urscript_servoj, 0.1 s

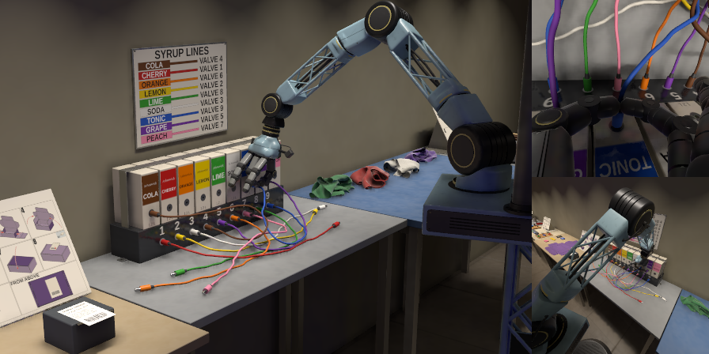R joints 41 47 27 91 -10 39 -89, 792 -235 145, 19 16 -97, 26 94 21, 0, tips 0 -13 159, 30 102 173, 0 10 161, -30 103 172. Torso joints 583. Base. Camera -77 2043 781, 34 -91 -24, -94 -35 0
servoj([0.7082, 0.8160, 0.4694, 1.5857, -0.1699, 0.6840, -1.5511])
rq_move(255)
set_thumb([0.000, -0.013, 0.159])
set_index([0.030, 0.102, 0.173])
set_middle([0.000, 0.010, 0.161])
set_ring([-0.030, 0.103, 0.172])
set_torso([0.583])
set_base([0.000, 0.000, 0.0000])

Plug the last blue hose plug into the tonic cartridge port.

servoj([0.7043, 0.8230, 0.4686, 1.5629, -0.1719, 0.6892, -1.5522])
set_thumb([0.000, 0.003, 0.148])
set_index([0.030, 0.101, 0.174])
set_middle([0.000, -0.014, 0.144])
set_ring([-0.030, 0.102, 0.172])
set_base([0.000, 0.000, -0.0005])
